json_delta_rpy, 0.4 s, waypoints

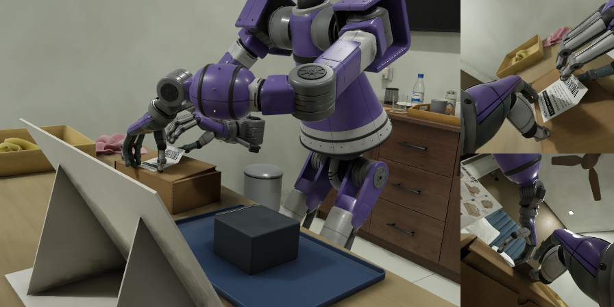R 434 -68 125, 80 -23 -55, 57 3 82, 20, tips 14 31 124, 20 65 126, 4 66 125, -13 66 122. L 530 -36 94, 0 1 -100, -31 95 1, 65, tips 15 -7 124, 21 -88 125, 4 -86 125, -12 -87 121. Base. Camera 1024 987 417, -57 -79 -25, -82 57 4

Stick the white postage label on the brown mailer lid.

{"right": {"position": {"x": 0.1, "y": 0.3, "z": 0.2}, "rotation": {"roll": 0.0, "pitch": 0.1, "yaw": 0.0}, "grip": 0.19, "thumb": {"thumb_x": -0.1, "thumb_y": 0.7, "thumb_z": -0.2}, "index": {"index_x": 0.0, "index_y": 0.2, "index_z": -0.3}, "middle": {"middle_x": 0.0, "middle_y": 0.1, "middle_z": 0.0}, "ring": {"ring_x": 0.0, "ring_y": 0.1, "ring_z": 0.0}}, "left": {"position": {"x": -24.0, "y": 5.1, "z": 19.5}, "rotation": {"roll": 1.3, "pitch": 0.1, "yaw": 4.5}, "grip": 0.78, "thumb": {"thumb_x": 0.0, "thumb_y": 6.0, "thumb_z": 0.0}, "index": {"index_x": -2.0, "index_y": -3.1, "index_z": 0.7}, "middle": {"middle_x": 0.0, "middle_y": -6.0, "middle_z": 0.0}, "ring": {"ring_x": 0.0, "ring_y": -6.0, "ring_z": 0.0}}}
